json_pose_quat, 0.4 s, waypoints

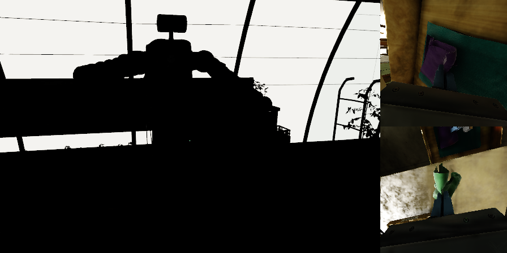R 759 -101 1098, 0 0 -100, 0 100 0, 2. L 530 12 707, 3 -64 -77, -4 77 -64, 4. Base. Camera 2050 -315 1282, -95 22 -23, 22 97 1
{"right": {"position": [0.759, -0.101, 1.098], "rotation": [0.002, 0.002, 1.000, -0.002], "gripper": 0.002}, "left": {"position": [0.530, 0.012, 0.707], "rotation": [0.007, -0.025, 0.940, -0.339], "gripper": 0.004}, "base": [0.000, 0.000, 0.000]}

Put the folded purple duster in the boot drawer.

{"right": {"gripper": 0.000}, "left": {"position": [0.531, 0.010, 0.708], "rotation": [0.007, -0.025, 0.940, -0.340], "gripper": 0.034}}
